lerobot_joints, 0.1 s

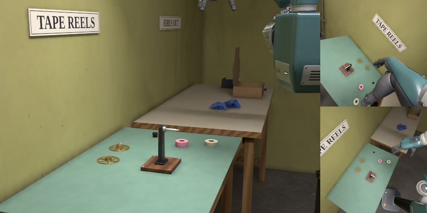R joints 65 120 -10 120 123 -93 21, 249 -350 598, 0 0 -100, 100 0 0, 96, tips 15 -12 123, 24 105 124, 6 106 125, -10 40 66, -22 39 60. Torso joints 859. Base. Camera 469 1167 541, 0 -98 -21, -100 0 0
{"j1.pos": 64.6, "j2.pos": 120.1, "j3.pos": -10.3, "j4.pos": 120.2, "j5.pos": 123.0, "j6.pos": -92.9, "j7.pos": 21.0, "grip.pos": 100, "thumb_x.pos": 15.0, "thumb_y.pos": -12.3, "thumb_z.pos": 123.0, "index_x.pos": 23.7, "index_y.pos": 105.4, "index_z.pos": 124.3, "middle_x.pos": 6.1, "middle_y.pos": 106.3, "middle_z.pos": 125.3, "ring_x.pos": -10.0, "ring_y.pos": 39.8, "ring_z.pos": 66.1, "little_x.pos": -21.6, "little_y.pos": 39.0, "little_z.pos": 59.7, "t1.pos": 858.6, "forward.pos": 0.0, "left.pos": 0.0, "turn_left.pos": 0.0}

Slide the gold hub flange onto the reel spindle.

{"j1.pos": 64.0, "j2.pos": 120.1, "j3.pos": -9.8, "j4.pos": 120.3, "j5.pos": 123.1, "j6.pos": -92.8, "j7.pos": 21.3, "grip.pos": 100, "thumb_x.pos": 14.9, "thumb_y.pos": -12.0, "thumb_z.pos": 123.1, "index_x.pos": 23.7, "index_y.pos": 105.4, "index_z.pos": 124.3, "middle_x.pos": 5.4, "middle_y.pos": 106.3, "middle_z.pos": 125.3, "ring_x.pos": -10.1, "ring_y.pos": 40.1, "ring_z.pos": 66.9, "little_x.pos": -21.6, "little_y.pos": 39.1, "little_z.pos": 59.6, "t1.pos": 858.6, "forward.pos": -28.6, "left.pos": -37.6, "turn_left.pos": 2.6}
